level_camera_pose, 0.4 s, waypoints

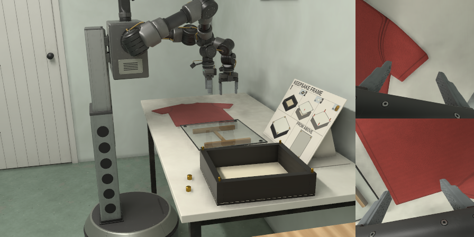R 153 476 2083, 0 100 0, -6 0 100, 94. L 294 554 2311, 0 100 0, 98 0 18, 86. Base. Camera 639, -1 29 96, 100 4 0
R538619771500600500494500600094 L574638828500600500598500518086 B500500500

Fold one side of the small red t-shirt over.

R547620765500600500516500599085 L574641828500600500598500518074
